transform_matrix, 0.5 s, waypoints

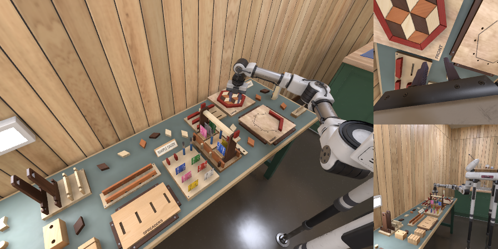R 815 -143 112, -1 0 -100, -85 -52 1, 40. Base. Camera 258 570 809, 58 -37 -72, -57 -82 -4
matrix: 0.521 -0.853 -0.008 0.815 -0.853 -0.521 0.002 -0.143 -0.005 0.006 -1.000 0.112; gripper: 0.040
base: 0.000 0.000 0.000

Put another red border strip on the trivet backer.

matrix: 0.001 -1.000 -0.002 0.929 -1.000 -0.001 -0.002 -0.039 0.002 0.002 -1.000 0.084
